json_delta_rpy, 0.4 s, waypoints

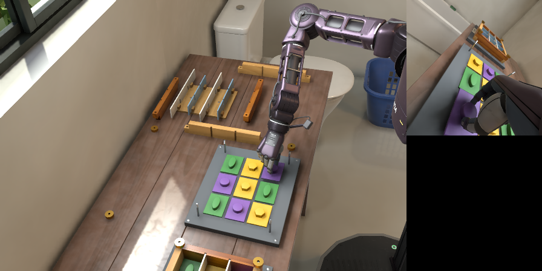R 432 -45 45, -1 -1 -100, 50 87 -1, 15, tips 13 20 104, 13 56 105, 5 38 53, -8 35 47, -18 35 43. Base. Camera 516 941 1076, 9 -74 -67, -100 -5 -7

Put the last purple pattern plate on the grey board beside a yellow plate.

{"arm": {"position": {"x": -0.7, "y": -1.4, "z": -5.6}, "rotation": {"roll": 0.5, "pitch": 0.2, "yaw": 0.0}, "grip": 0.01, "thumb": {"thumb_x": 0.8, "thumb_y": 10.7, "thumb_z": -2.6}, "index": {"index_x": 0.5, "index_y": -9.8, "index_z": -3.0}, "middle": {"middle_x": 0.0, "middle_y": 0.0, "middle_z": -0.1}, "ring": {"ring_x": -0.3, "ring_y": -0.7, "ring_z": 0.8}, "little": {"little_x": 0.3, "little_y": 0.0, "little_z": -0.1}}, "base": {"forward": 0.0, "left": 0.1, "turn_left": 0.0}}
